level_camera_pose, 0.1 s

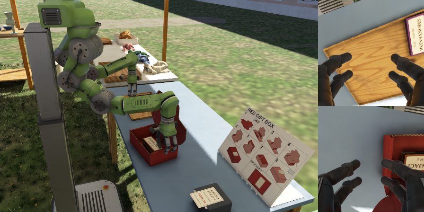R 57 722 997, 0 100 0, -49 0 87, 36, tips 18 -26 146, 18 26 147, -18 26 147, -18 -26 146. L -163 720 1628, 1 100 -1, -2 1 100, 69, tips 18 43 146, 18 -42 147, -18 -43 146, -18 43 147. Base. Camera 848, 1 45 90, 100 -3 0
R514680499500600500451500587036t500500500i500500500m500500500r500500500 L459680657501600499498501600069t500500500i500500500m500500500r500500500 B500500500

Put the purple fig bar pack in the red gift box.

R515681499500600500451500587037m500500499 L450681673500600500481500598069
